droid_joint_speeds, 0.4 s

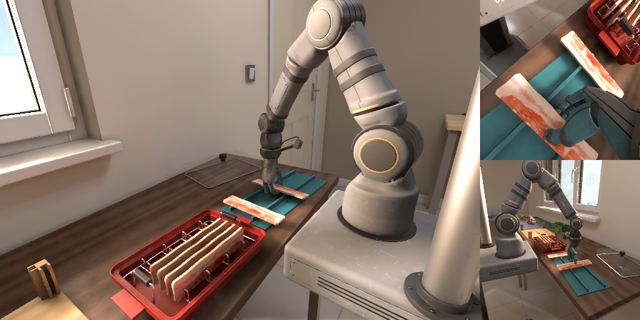R joints 5 22 -13 123 12 36 -114, 367 -118 35, -2 -57 -82, 4 82 -57, 24, tips 13 19 105, 17 56 105, 3 54 106. Torso joints 551. Base. Camera -16 537 410, 60 -73 -34, -78 -62 -3

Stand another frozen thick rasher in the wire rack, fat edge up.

[0.02, -0.08, -0.02, -0.01, -0.04, 0.09, -0.01, 0.91, -0.001, 0.016, 0.000, 0.000, -0.018, 0.000, 0.000, -0.016, 0.001, 0.000, 0.000, 0.000, 0.000]
